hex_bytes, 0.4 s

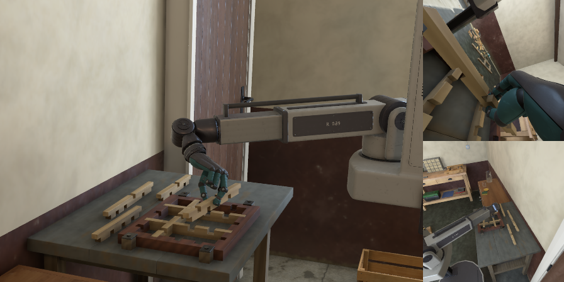R 19 527 1603, -6 88 -47, 87 -19 -46, 13, tips 14 33 122, 23 61 122, 7 62 123, -8 28 64, -17 31 56. Base. Camera 614, 1 22 98, 100 -3 0

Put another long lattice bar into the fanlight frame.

80E8C590A74785E655FFF800800800800800800800800800800800800800800800800800800
